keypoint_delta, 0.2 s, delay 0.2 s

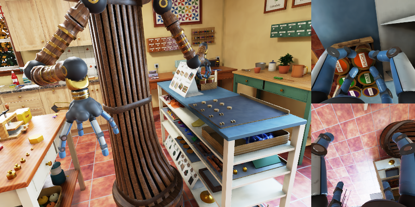R -282 351 631, 0 100 0, 73 0 68, 195, tips 0 -110 179, 109 0 179, 0 109 179, -109 0 179. L 433 380 1781, -1 100 1, -68 0 -73, 52, tips 0 34 177, 37 -1 177, -3 -38 178, -39 2 178. Base. Camera 505, -3 33 94, 100 9 0

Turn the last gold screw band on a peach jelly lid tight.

R501499501m500500500 L497508500513500510491499491t500491497i485502494m503517494r519498494 B500500500
